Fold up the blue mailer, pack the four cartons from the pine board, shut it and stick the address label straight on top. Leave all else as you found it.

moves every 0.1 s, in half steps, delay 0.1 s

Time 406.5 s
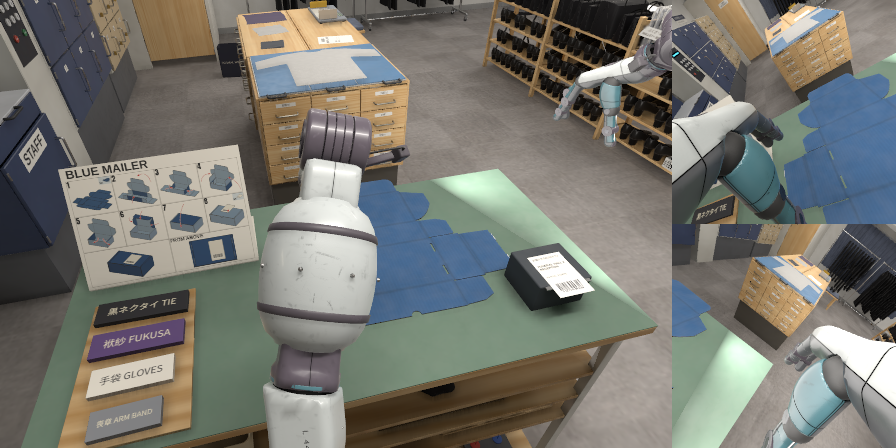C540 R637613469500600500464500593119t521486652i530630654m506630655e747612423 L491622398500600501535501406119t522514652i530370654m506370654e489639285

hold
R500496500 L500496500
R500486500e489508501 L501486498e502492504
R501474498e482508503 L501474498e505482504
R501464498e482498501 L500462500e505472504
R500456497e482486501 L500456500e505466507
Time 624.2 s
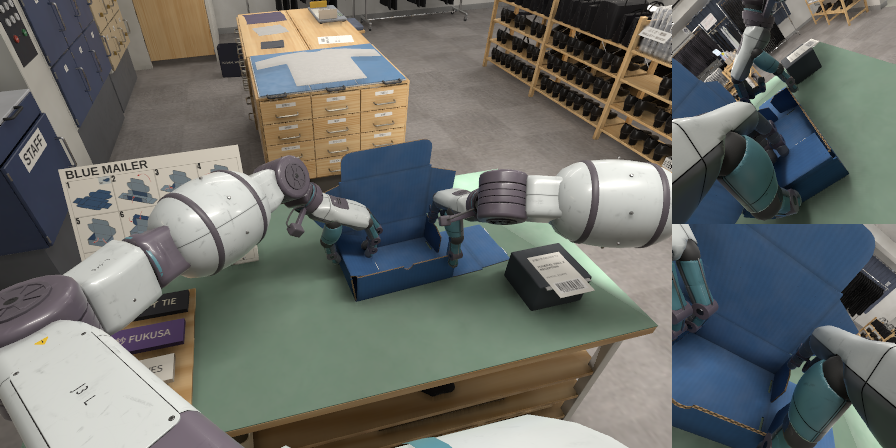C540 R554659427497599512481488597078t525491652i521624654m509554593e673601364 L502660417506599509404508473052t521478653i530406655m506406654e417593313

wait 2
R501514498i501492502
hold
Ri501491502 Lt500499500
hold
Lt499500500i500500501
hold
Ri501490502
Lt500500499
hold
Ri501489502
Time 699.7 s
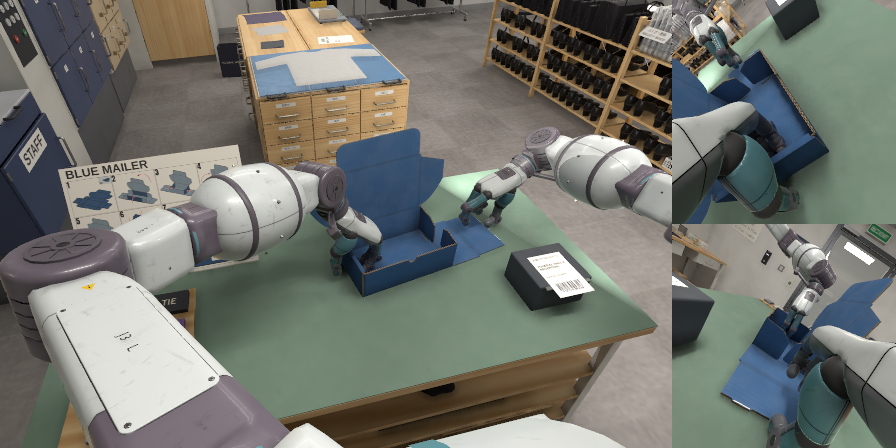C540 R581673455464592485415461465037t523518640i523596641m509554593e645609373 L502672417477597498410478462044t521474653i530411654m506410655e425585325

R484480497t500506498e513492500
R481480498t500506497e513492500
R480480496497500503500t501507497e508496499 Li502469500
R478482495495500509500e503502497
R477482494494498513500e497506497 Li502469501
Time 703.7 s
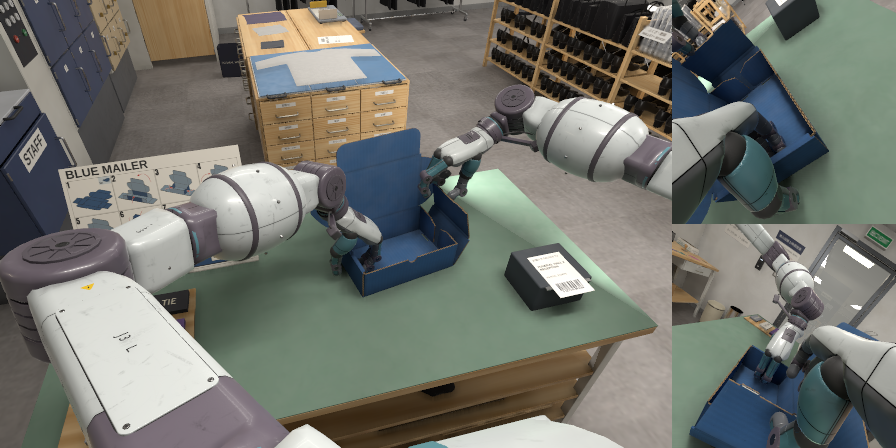C540 R552641443465593486414463465035t523520640i523596641m509554593e653601373 L502672417477597498410478462044t521474653i530410654m506410655e425585325

R584496540504500488500e520472501
R560502528
R523506513
hold
hold
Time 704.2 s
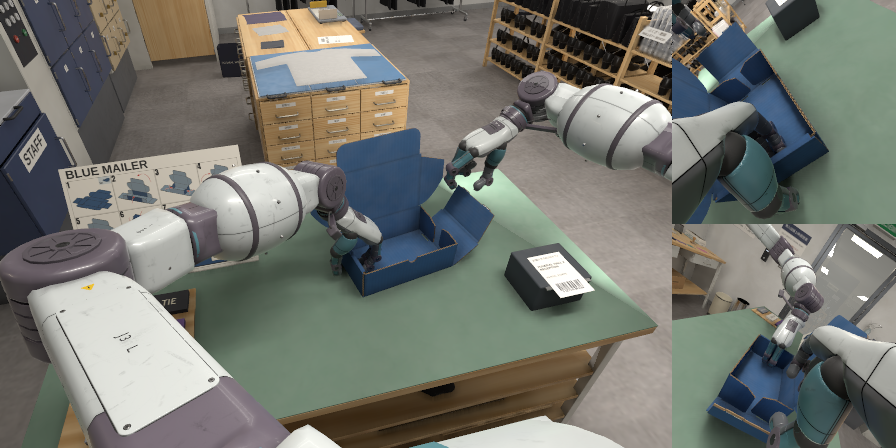C540 R567640449471595488412469464035t523520640i523596641m509554593e657597373 L502672417477597498410478462044t521474653i530410654m506410655e425585325

hold
hold
Ri500502502m500500501
Rt501494507i500509509m499501514
Rt501482512i503521513m498513538
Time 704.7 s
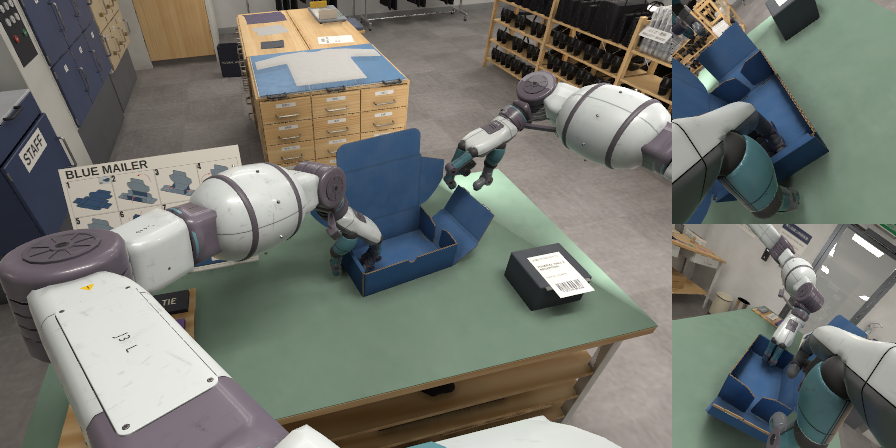C540 R567640449472595488412469464035t523520640i523596641m509554593e657596373 L502672417477597498410478462044t521474653i530410654m506410655e425585325

Rt496473512i504528510m497548556
Rt497474505i506523503m498571545 Li502467499
Rt500484500i505511499m499562522
Rt501493498
Rm500511499 Li502468500
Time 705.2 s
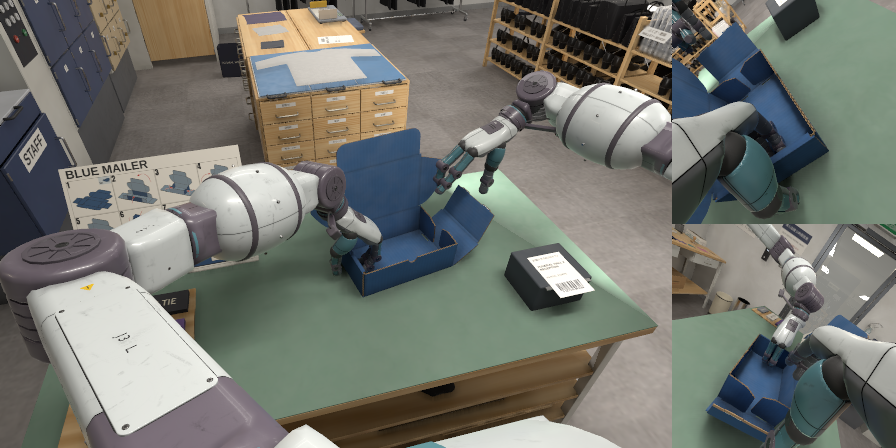C540 R567640449472595488412469464115t521489652i529629654m505619655e657596373 L502672417477597498410478462044t521474653i530410654m506410655e425585325

Rt499499500
hold
hold
Li502469500
hold
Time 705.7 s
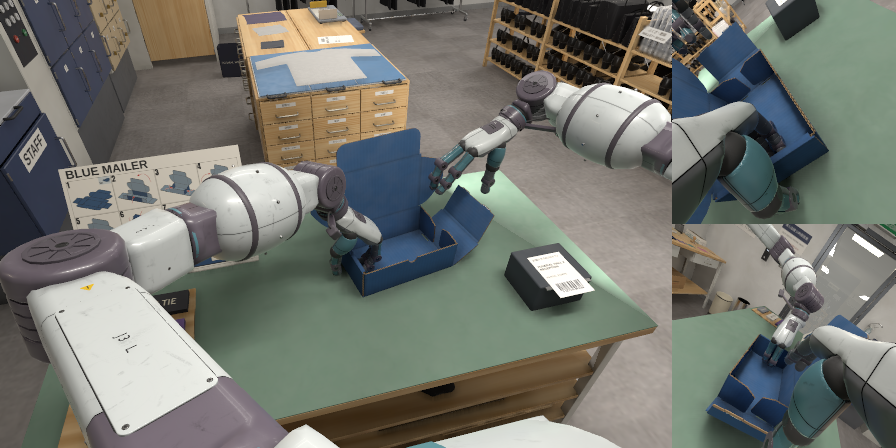C540 R567640449472595488412469464119t521486652i530630653m505630654e657596373 L502672417477597498410478462044t521474653i530410654m506410655e425585325

R511506506500500500500t500502501i500498501m500498500
R535508505504502501500
R557508505506502502500
R569508504507502503500 Li501470500
R572512512506502502500t500503501i500497500m500497500e546496478
R582520525505502497500t500506502i500497501e529490490
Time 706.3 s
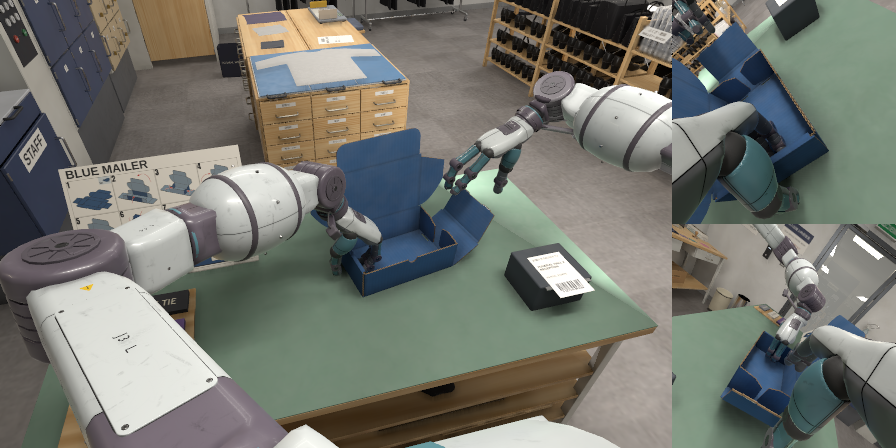C540 R577640450470595493412470464119t521488652i530628654m505628654e665597369 L502672417477597498410478462044t521474653i530410654m506410655e425585325

R587528539502500494500t500502500i500499500m500499500e507490498 Li502470501
R583546541502500494500t500503500i500498500m500497500e493498505
R564568532t500503500i500497500m500495500e485510506 Li502471501
R533580519499500502500t500504500i500501499m500495500e479524504
R501576506496500505500t500505500i500501498m500494500
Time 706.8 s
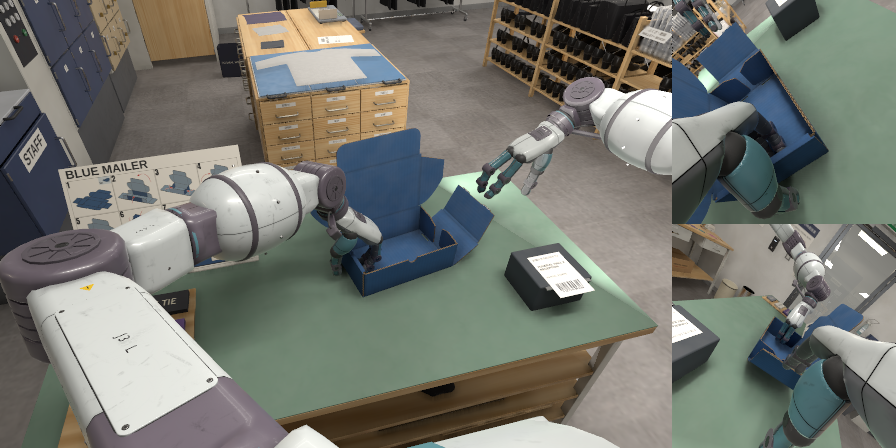C540 R598649457473596497411473463107t522494653i530619657m506624654e667597368 L502672417477597498410478462044t521474653i530410654m506410655e425585325

R468558492495500509500i500499498m500495500
R449528484494500511500t500505501i500504499m500498500
R440498479495500509500t499500500i500505499m500499500 Li502469500
R435478478497500507500t500503500i500500499m500496500
R434468477497500507500i500493499m500495500e509500495
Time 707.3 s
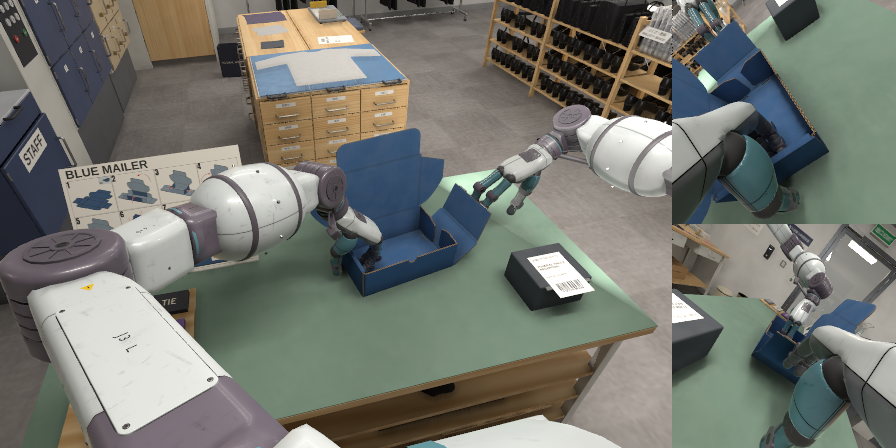C540 R590659453465594493413465464100t522500654i530623656m506618654e663604367 L502672417477597498410478462044t521474653i530411654m506410655e425585325

R435474476498500506500i500491499m500495500e508498496
R436480477498500506500t500503500i500490500m500495501e503504497
R438490478t500503500i500495500m500495500e497510497
R437502480497500503500t500503500i500495500m500495500e493514499 Li502469500
R438510481t500505500i500495500m500495500e490514500
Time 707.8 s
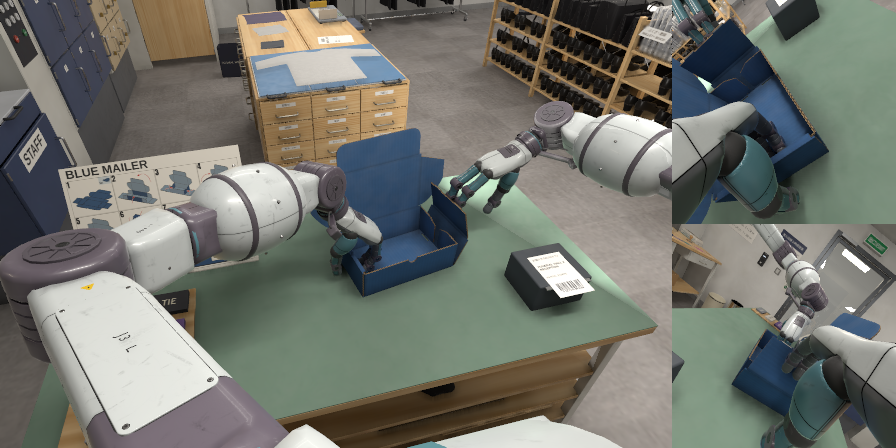C540 R573652446461592491415461465086t522503654i530610655m506609655e664605366 L502672417477597498410478462044t521474653i530411654m506410655e425585325

R445518482t500508500i500495500m500496500e487514500
R453524485500500500500t500510500i500495500m500495500e487512500
R457528486501500496500t500503500i500495500m500496500
R460530489503500493500t500503500i500495500m500495500
R464530494506500487500t499503500m500496500 Li502468500
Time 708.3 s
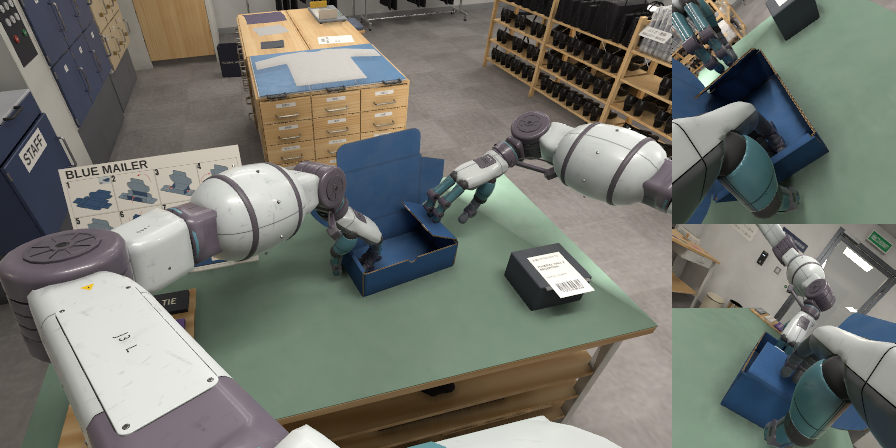C540 R559655440462592491415462465068t522513654i529601654m506602655e661608367 L502672417477597498410478462044t521474653i530411654m506410655e425585325

R467532496508500481500t499506500i500495500m500495500
R467528496511500473500t500504500m500495500
R474522494511500473500t500504500m500499500
R487514500t500504499i500501500m500501500
Rt500505499i500497500m500499500
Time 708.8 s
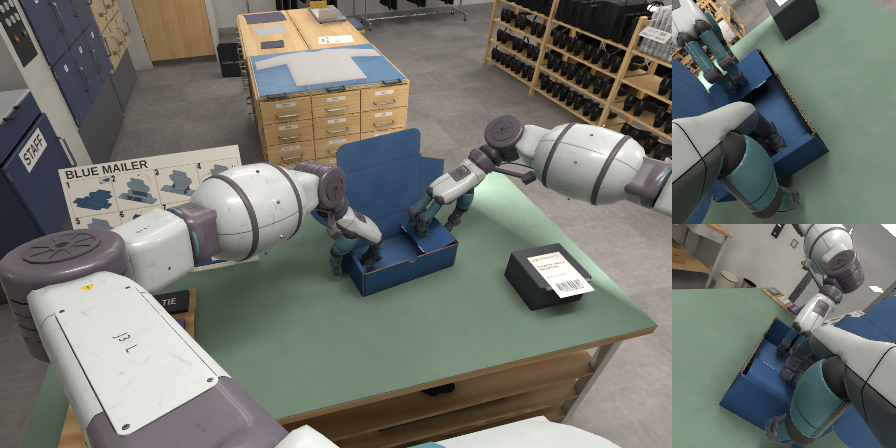C540 R551661438479598499409480462057t521518654i529595654m506596654e657605370 L502672417477597498410478462044t521474653i530410654m506410655e425585325

hold
Rt500503500i500495500m500496500
Rt500499500i500501500m500499500
hold
Ri501504500m500501500
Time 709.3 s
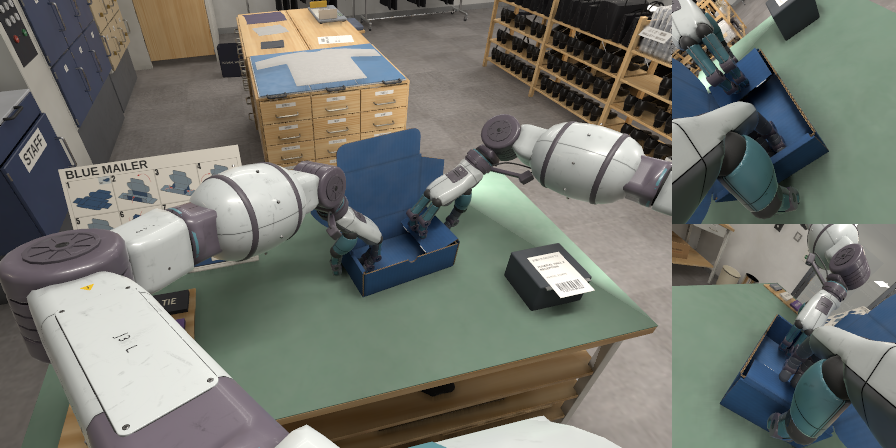C540 R551661438481598500409482463050t521523653i529592654m506594654e657605370 L502672417477597498410478462044t521474653i530410654m506410655e425585325

hold
R497506503501500496500i500501500 Li502468500
R490512502505500484500t500504500i500496500m500499500e493476512
R484518500509500476500t500506500i500495500m500498500
R488520506508500481500
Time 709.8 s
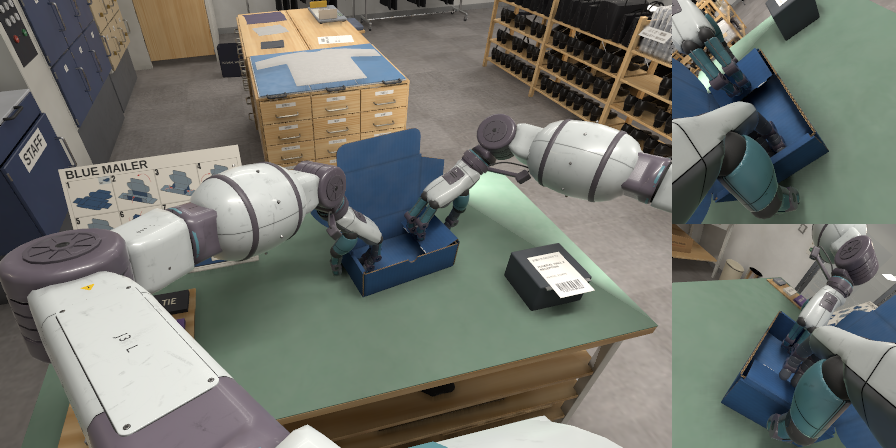C540 R550662438488599502408490462051t521523653i530594654m506594654e657603371 L502672417477597498410478462044t521474653i530410654m506410655e425585325

R495522509504500488500t500505500i500497500m500497500
R498522512502500494500t500505500i500497500
R500522513501500496500t500505500i500497500m500497500 Li503468499
R501522514502500494500t500507499i500496499m500497499
R501522514502500494500t500508499i499495500m500496500
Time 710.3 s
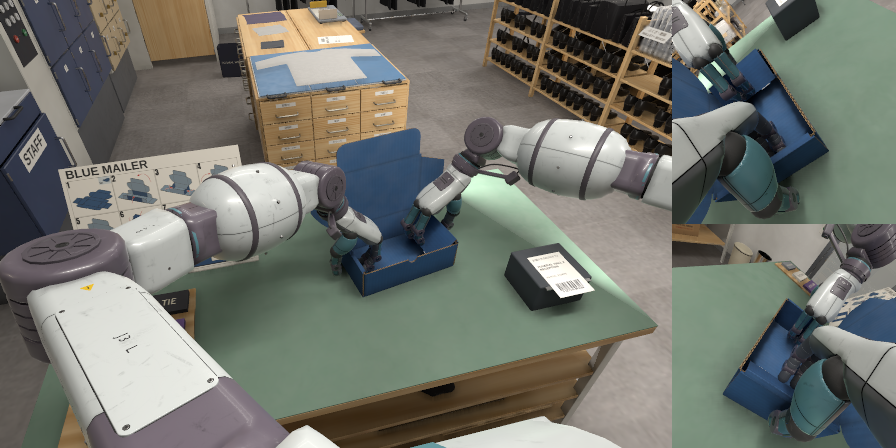C540 R549666439497600506407499462042t522527653i530589654m506590654e653601373 L502672417477597498410478462044t521474653i530410654m506410655e425585325

R503522513501500496500t500508498i499494499
R504524514t500507499i500494499m500497500 Li502468500
R507522513t500508499i500494499m500496500
R507518513499500502500t500508499m500496499 Li502469500
R508514512498500506500t500508498i500495499m500496499
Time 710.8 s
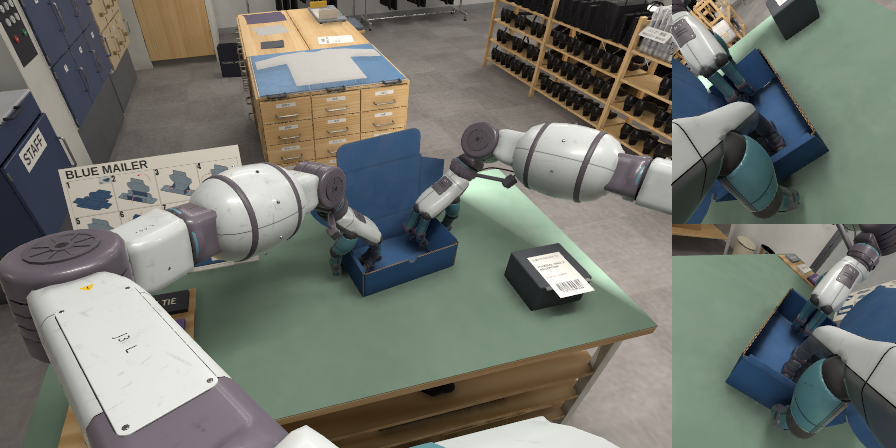C540 R551670441499600507408502462028t522536652i530582653m506585654e651602373 L501672417477597498410478462045t521474653i530410654m506410655e425585325

R508514512497500507500t500508498i500493499m500496499
R508514512497500510500t500507499i500492499 Li502470500
R508516512496500512500t500506499i500491498m500496499
R511514512495502509500t500507499i499490498m500495499
R510512510497500507500t500509498i499490497m500495499 Li502472500
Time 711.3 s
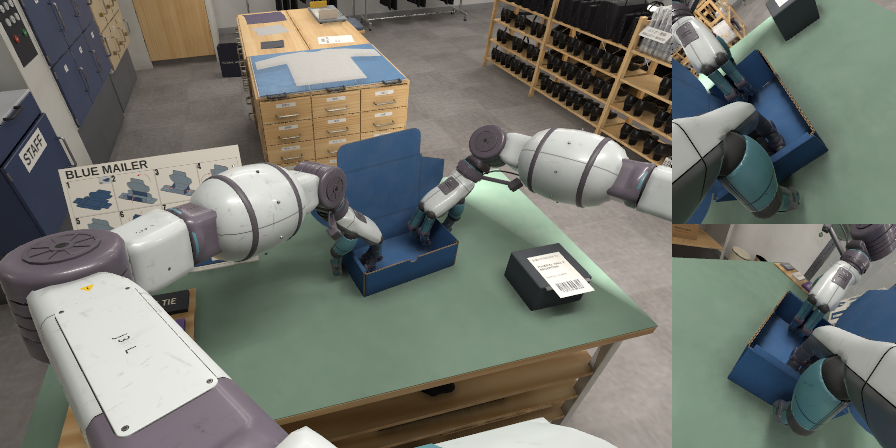C540 R552672442491600504408493462019t522541651i530580653m506581653e652605372 L502672417477597498410478462046t521474653i530408654m506410655e425585325

Rt501509498i499490498m500495499 Li502474501
R504508508498500506500t501509498i500488497m500494499
R505506509492502517500t501510498i500488497 Li501475501
R508504509488502524500t501512497i500487496m500493498e503522490 Li501476501
R507504511492500519500t501513496i499486496m500492497e502512494
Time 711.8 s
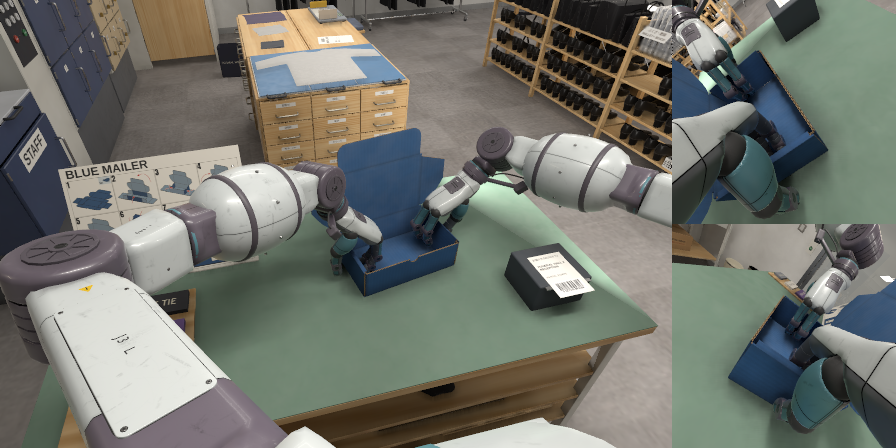C540 R553672443481598500409483463014t521544651i530578654m506579654e652608370 L502671417478597498410479462046t521474653i530408655m506410655e425585325

R501504508498500506500t501513496i499484495m501491497 Li501476501
R498506506504500488500t501513496i499483495m501490497
R495506503508500478500t502514495m501490496
R495508503510500475500t502515495i500484494 Li502476500
R495514503509500476500t502517494
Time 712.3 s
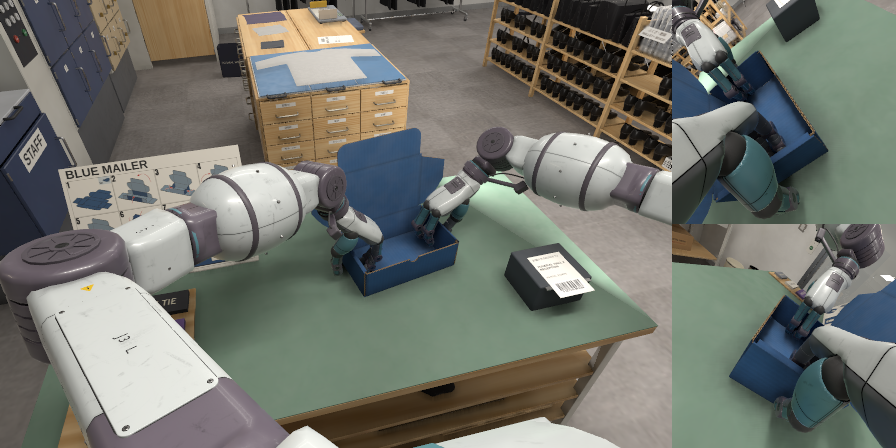C540 R553672443486599502408488462008t521546651i529574654m506575653e652607371 L502671417478597498410479462045t521474653i530408655m506410655e425585325

R496522505 Li502477500
R496528505501500496500t502518494i499486495m500493498
hold
R497526503t503519493m500496499 Li502478501
hold
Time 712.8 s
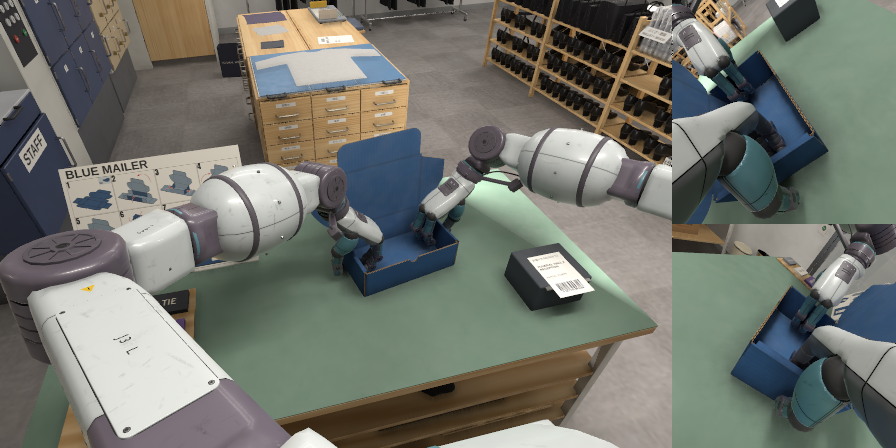C540 R553673443495600506407497462004t521547650i529571652m506572652e651604372 L502671417477597498410479462045t521474653i530409655m506410655e425586325

hold
L502516501
L502494504i502478501
L505460507i502481500
L502426507i501493499e495456503
L502406504505500497500i499515499e482450491
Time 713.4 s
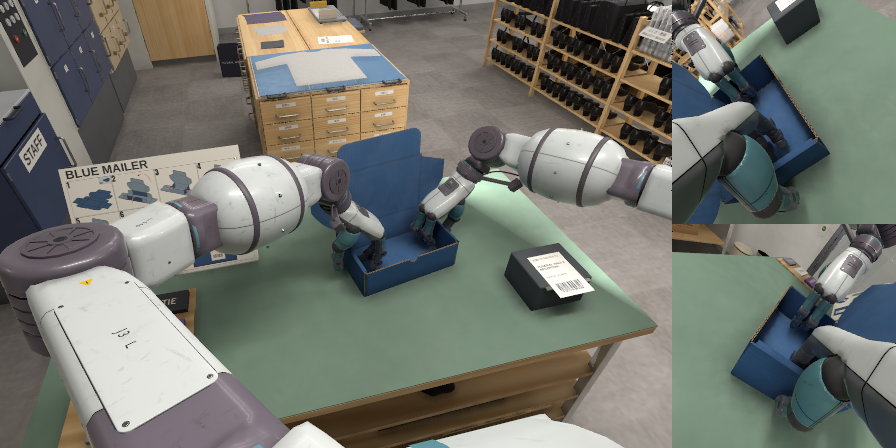C540 R553673443495600505408497462004t522548650i529571652m506572652e652604372 L503665417476597498410477462055t521474653i532388656m506410655e425584325

L506412502510500490500i498520499e475462480
L527434499517500483500i498517499
L551454500522500479500
L574482501526500477500i500503500
L586502502527500476500e496532489
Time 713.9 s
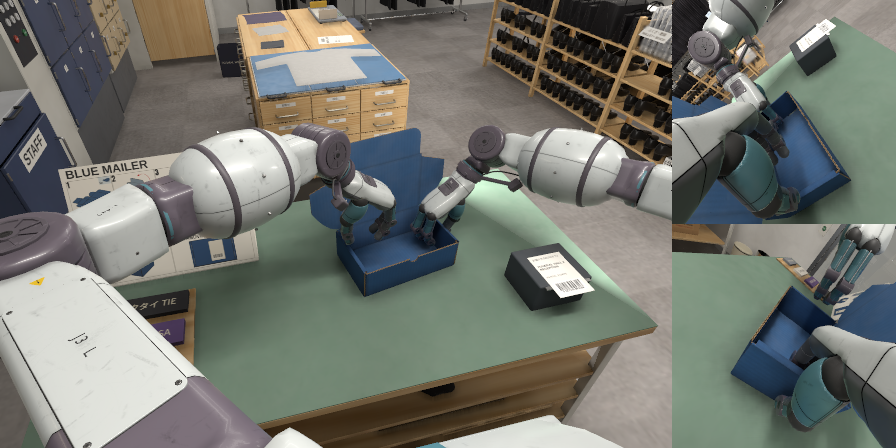C540 R553673443495600505408497462004t522548650i529571652m506572652e652604372 L511646417487598512409493460045t521474653i530409654m506410655e419577320

L591514502527500473500e501538493
L591514505527500473500
L593516503529500474500
L587514504527500476500
L556512501518502484500
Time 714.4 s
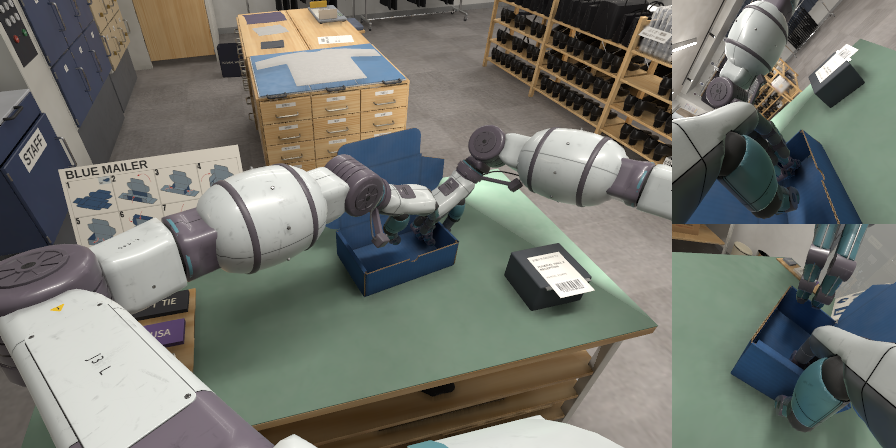C540 R553673443495600505408497462004t522548650i529571652m506572652e652604372 L536647418508593536411523462044t521474653i530410655m506410655e420587319

L520508504
L501508506501500498500
hold
hold
hold
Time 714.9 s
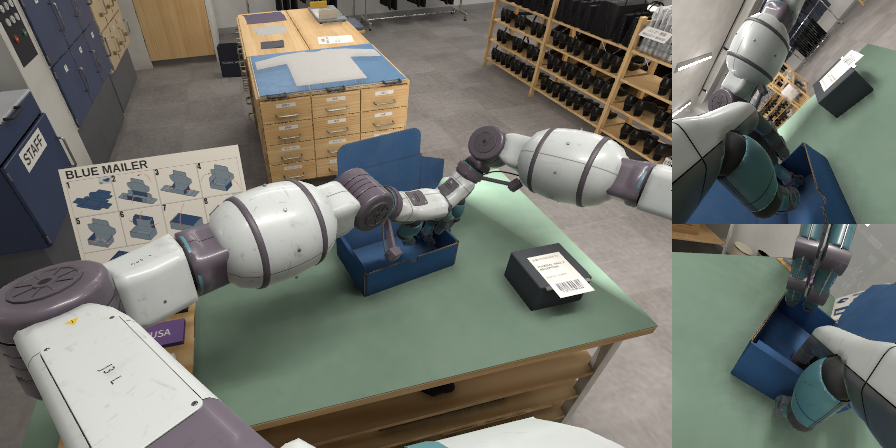C540 R553673443495600505408497462004t522548650i529571652m506572652e652604372 L541647418513590541412529463044t521474653i530410655m506410655e422592319

hold
L498506506
L497508507
hold
L498506506
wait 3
Lt515493501i501488501m500495501
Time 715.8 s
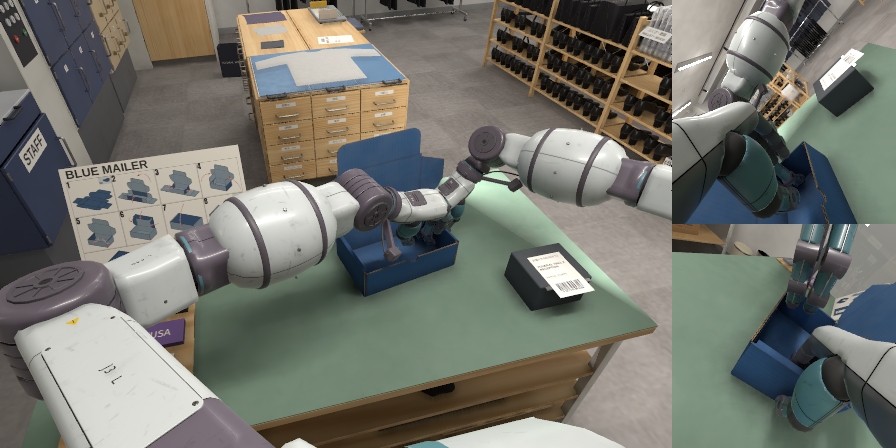C540 R553673443495600505408497462004t522548650i529571652m506572652e652604372 L540648419513590541412529463044t521474653i530410655m506410655e422593319

Lt548471493i502461496m500475504
Lt564445474i505431479m500443499
Lt549427454i506435472m500415476
Lt506424444i505455471m501430469
Lt487448460i503481484
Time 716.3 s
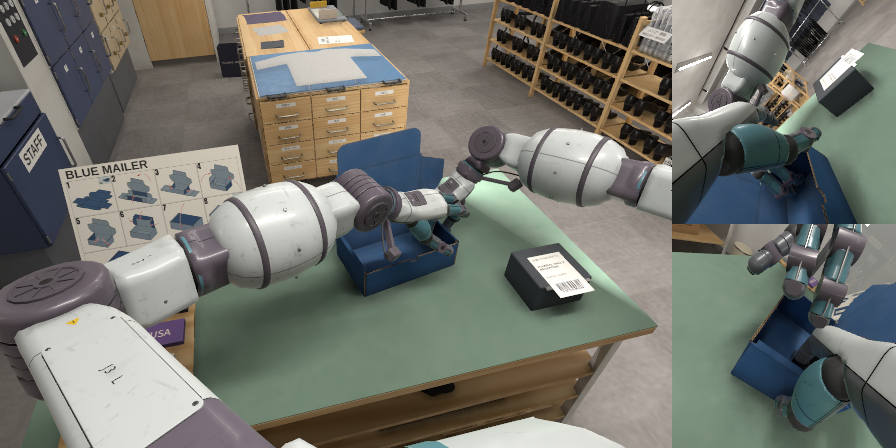C540 R553673443495600505408497462004t522548650i529571652m506572652e652604372 L541648419513590541412529463055t592411621i535337634m506335647e422593319

Lt487475480i501491491
Lt495496497i497507508m500505504
Lt496516512i489542530m499546525
Lt487534518i488584536m499605512
Lt473550512i493598521m501616468
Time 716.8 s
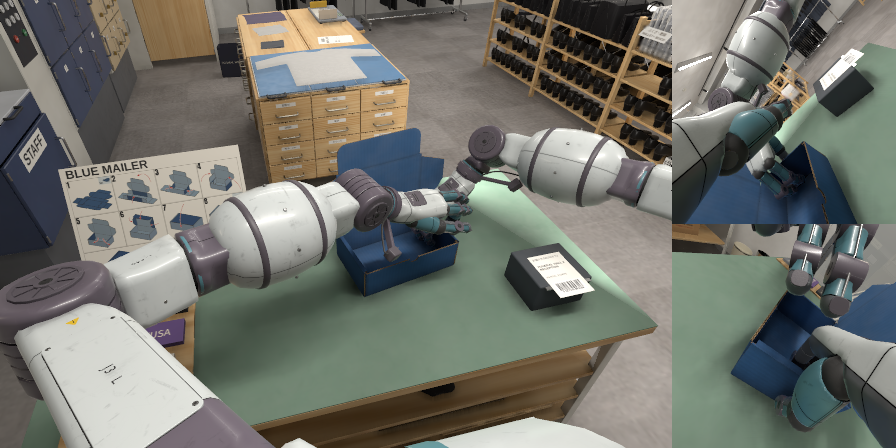C540 R553673443495600505408497462004t522548650i529571652m506572652e652604372 L540648419513590541412529463017t574383601i529349643m506342648e422593319

Lt460555498i499574503m503581444
Lt470539492
Lt483519493i501513497
Lt492503494i500502499m501502492
L502504507t497502497m500500494
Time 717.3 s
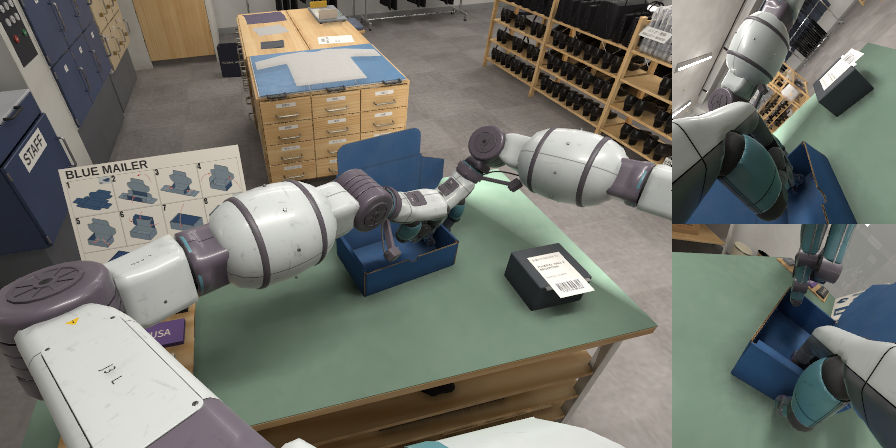C540 R553673443495600505408497462004t522548650i529571652m506572652e652604372 L540648419513590541412529463000t534444604i525435655m508446598e422593319

L522506518i501505499
L547506531t498500498i500503499
L562506538t499499498i500501500e549510547
L564508539t499499498i500501500e550508546
L555522534t499499498
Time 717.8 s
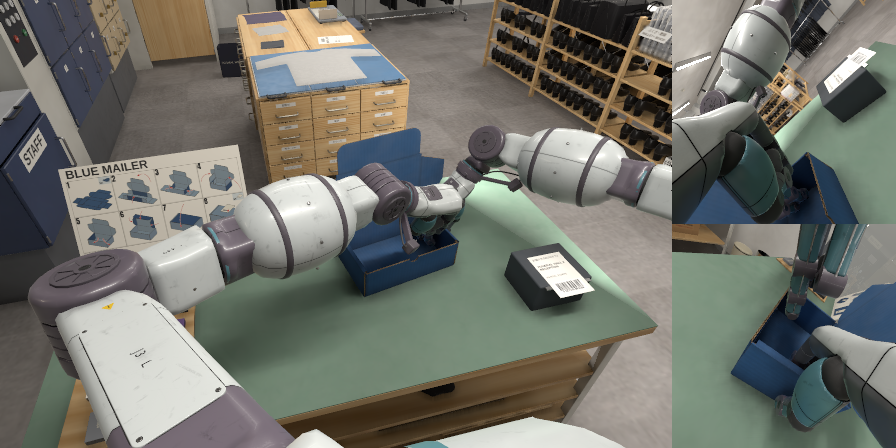C540 R553673443495600505408497462004t522548650i529571652m506572652e652604372 L551648424513591541412529463000t531446601i526439654m508445593e428594325

L544538528
L523532519
L508516509
L499504504
hold
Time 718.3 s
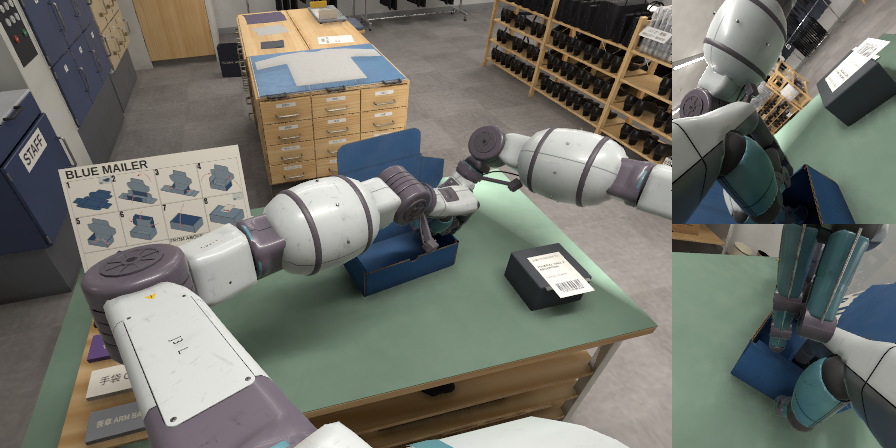C540 R553673443495600505408497462004t522548650i529571652m506572652e652604372 L558653428513590541412529463000t530445600i526440654m508445593e437598332

hold
hold
L497512503
L495520503
R497526503501500496500 L495528506
R497526503502500494500 L497530507
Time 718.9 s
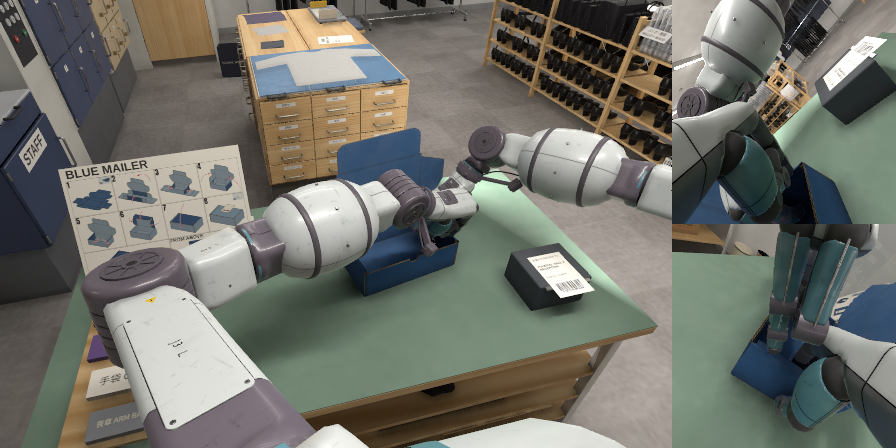C540 R553673443495600506408497462004t522548650i529571652m506572652e652604372 L558655428513590541412529463000t530445600i526441654m508445593e437599331

R497526503501500493500 L497538507
R497528503502500491500 L497546510
R496528505502500491500 L496546512
R499528504501500493500
R499528504499500494500
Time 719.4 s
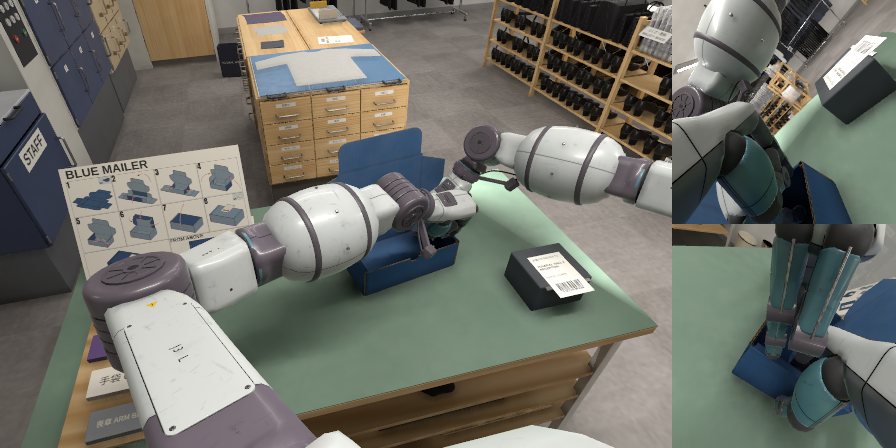C540 R553673443501600509407504462004t521548650i529571653m506572652e651603373 L558655429514590542412531464000t530445600i526441653m508445593e438600331

hold
hold
R501522506t503517494i500490496
R502516507t502512497i500493498m500498500
Rt502508498i500495499m500499500
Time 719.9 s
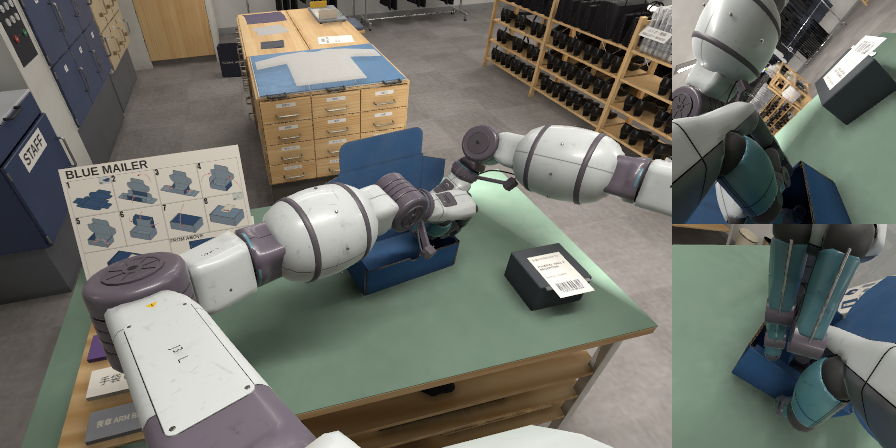C540 R553673443503600509407506462004t521547650i529571653m506573652e650602373 L558656429515590542412531464000t530445600i526440654m508445593e438600331

Rt501506498i500496499m500499500
Rt501504499i500497499m499500500
Rt501503499i500498499
hold
Rt501503499i501500500m501501500 Li501503499
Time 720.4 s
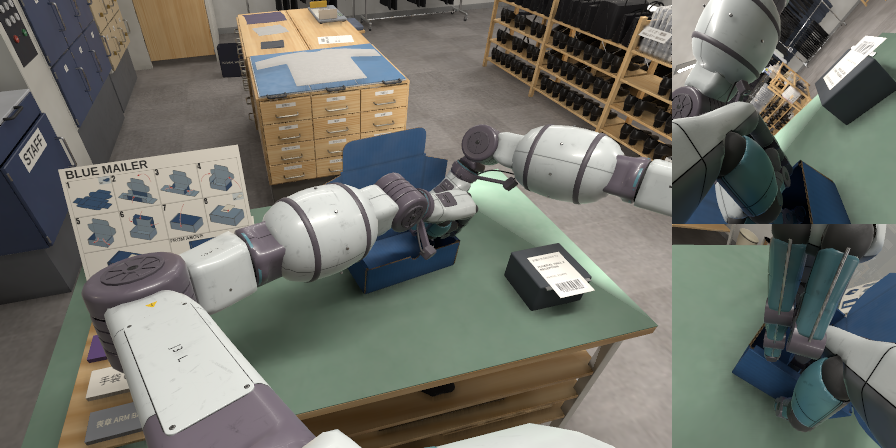C540 R553673443503600509408506462006t521546651i529572653m505573653e650602373 L558656429515590542412531464000t530445600i526439654m508445593e438601331

R502514504i500499500m501500500
R502508504496500505500t500501500m500499500
R501500506495500509500t500499500i499500500m499500500 Li500503499
R501500506497500507500e507500498 L494544508
Rt500499500i500501500m500501500e504496501
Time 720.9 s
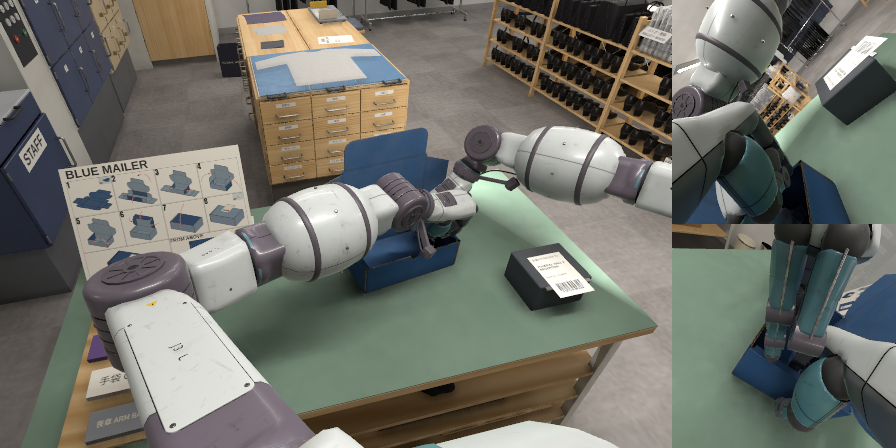C540 R553673443499600507407502462008t521544651i529573653m505574653e651603373 L559656429515590542412531464000t530445600i526439654m508445593e438601331

R499504504499500502500t500499500i500501500m500502500 Li501504498
Rt500497500i500503500m500504500 Li501505498
Rt500491501i500508501m500508501
R499500507t500495501i501505501m500503501 Li501507498
R499472507t500493501i501507501m501505501 Li501507498
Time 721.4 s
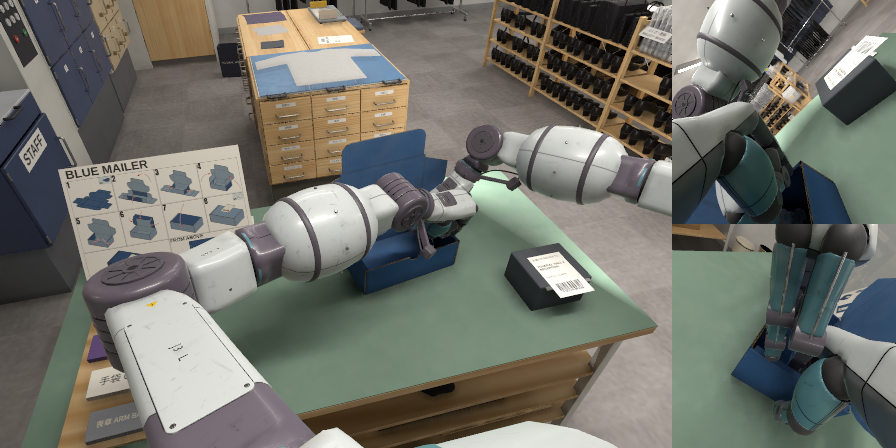C540 R553672443498600507407501462020t521539652i529578653m505580654e652603373 L559655429515590542412531464000t530445600i526440654m508445593e437601331

R499438507t500492501i501508501m501506501 L494542508i501506498
R501420508t501491501i500508501m500508500e511458509 L495534506i501503498
R502420510e510456510 L497526507
R511422512497494500500i500502500e508460509 L501518508
R524430512496488499500m500501500e504466508 L501508506i500501499
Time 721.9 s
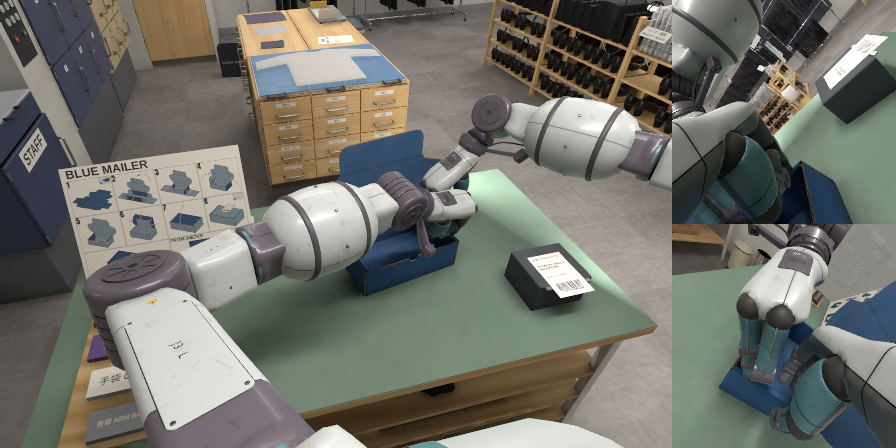C540 R554654444498600507408501462039t522529653i530588655m505588654e654595374 L558656429514590541412530464000t530447600i526442653m508445593e438600331

R543436517497480497500t500499500 L499492504
R560448521495470496500 L493472499499498502500
R572462519493464497500 L472446490490492502500i499500500e480458496
R575466519493464497500 L447430483482484506500i500498501e465442490
R575468519494464495500 L422438478478480508500e457442480
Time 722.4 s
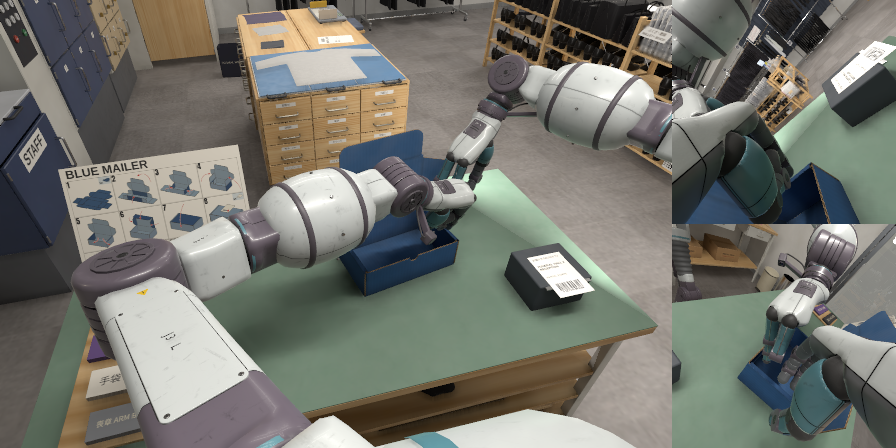C540 R568639448498600503419500441040t522528653i530588655m506588654e654587377 L554647428510592537413527459000t530446600i526442653m508445593e436596331

R570474518495466493500 L415462475478482508500e456454472
R544484512497478495500 L440482485486488504500e471472479
R516496505
hold
hold
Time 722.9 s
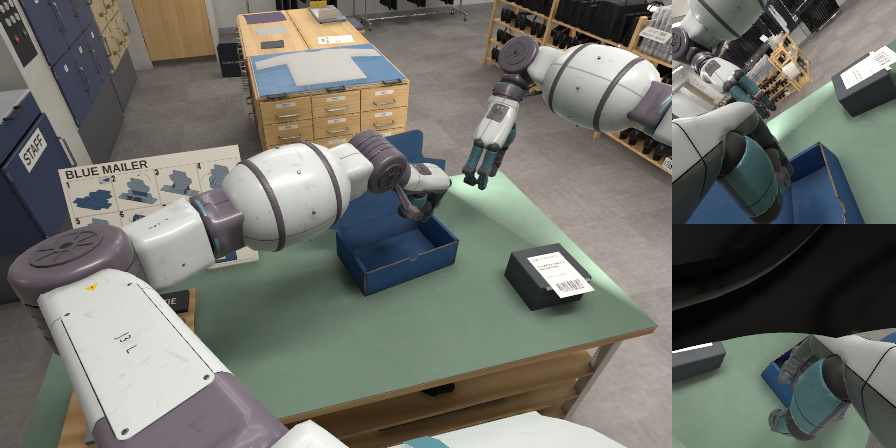C540 R579634451500600500432501427040t522528653i530588655m506588654e650582379 L540640424503596527417518447000t530445600i526440654m508445593e427586326

hold
hold
R498502496 L500502497
R499502494 L499500494
R501502496 L502500494
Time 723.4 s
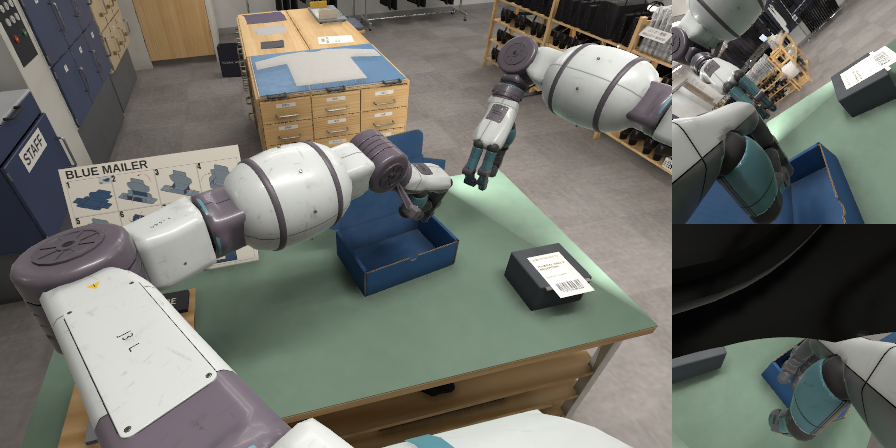C540 R579634451501600500432501427040t522528653i530588655m506588654e650582379 L541640424503596527417518447000t530445600i526440654m508445593e427586327

hold
hold
hold
L462506493494506501500
L426508486487512503500
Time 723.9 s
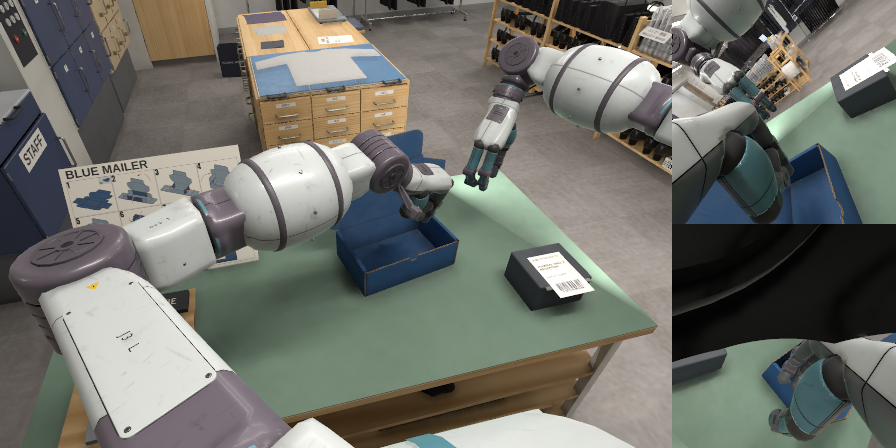C540 R580634450501600500432501427040t522528653i530588655m506588654e651582379 L541640423503596527417517447000t530445600i526440654m508445593e427586326

L406508486486514501500
L410510484484514500500
L413524486484512500500
L422538488486512501500e480508474
L441560491487512503500e491518485
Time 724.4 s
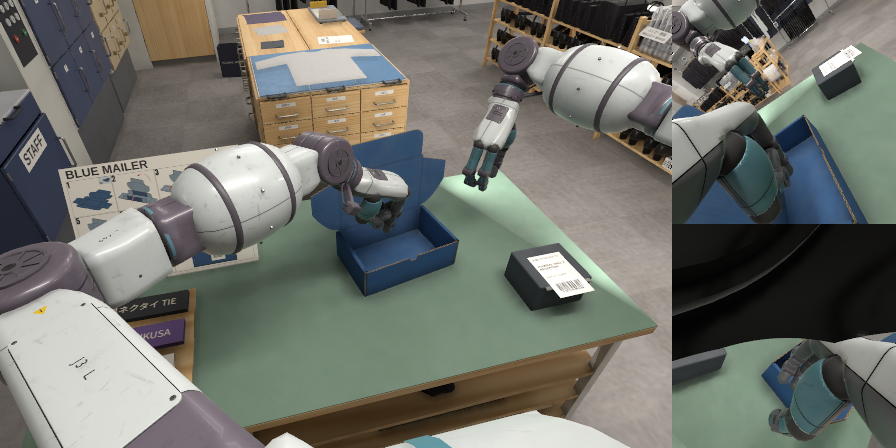C540 R580634450501600500432501427040t522528653i530588655m506588654e650582379 L518644419504599515411510456000t530445600i526439654m508445593e419585317

L459576493490508502500e501528493
L480588496e508538496
L486584499499502502500e508536496
L479552494500504500500
L467520486500504500500
